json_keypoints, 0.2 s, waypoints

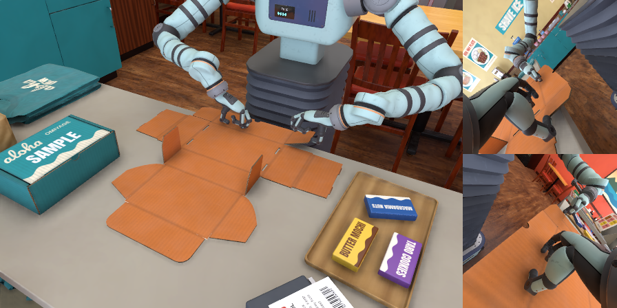R 396 -48 801, 0 0 -100, -1 100 0, 24, tips 13 13 91, 14 63 91, 5 36 62. L 395 162 836, 1 -32 -95, -1 95 -32, 27, tips 14 -12 91, 13 -65 91, 5 -37 62. Base. Camera 1192 371 1373, -70 -38 -60, -48 87 1
{"right": {"points": [395.3, -48.7, 920.6, 395.8, -70.3, 800.5, 395.4, -26.0, 800.7], "thumb": [13.2, 12.8, 90.5], "index": [13.5, 63.0, 91.2], "middle": [5.1, 36.5, 62.0]}, "left": {"points": [394.4, 201.0, 949.1, 395.2, 184.4, 828.0, 395.7, 140.1, 843.1], "thumb": [13.8, -11.7, 90.7], "index": [13.2, -65.2, 91.5], "middle": [5.5, -37.0, 62.0]}, "base": [0.0, 0.0, 0.000]}

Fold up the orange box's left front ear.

{"right": {"points": [395.8, -49.5, 914.0, 396.3, -72.2, 794.0, 395.9, -26.7, 794.1], "thumb": [12.3, 13.8, 91.5], "index": [12.5, 67.0, 93.2], "middle": [5.1, 36.5, 62.2]}, "left": {"points": [395.0, 176.1, 969.8, 395.6, 161.9, 848.8, 396.1, 121.5, 860.9], "thumb": [13.8, -16.7, 88.7], "index": [13.3, -65.8, 91.4], "middle": [5.5, -37.0, 62.1]}, "base": [0.0, -0.1, 0.000]}
